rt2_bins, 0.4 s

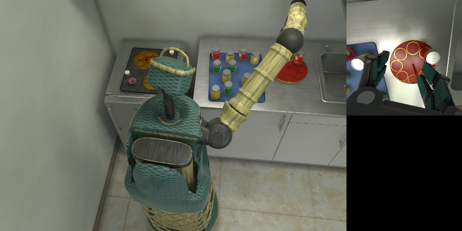R 856 -552 208, 0 -1 -100, -29 -96 1, 72. Base. Camera -691 -262 1602, 52 18 -83, 21 -98 -8

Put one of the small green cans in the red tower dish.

0 101 199 112 129 129 144 90 128 128 128
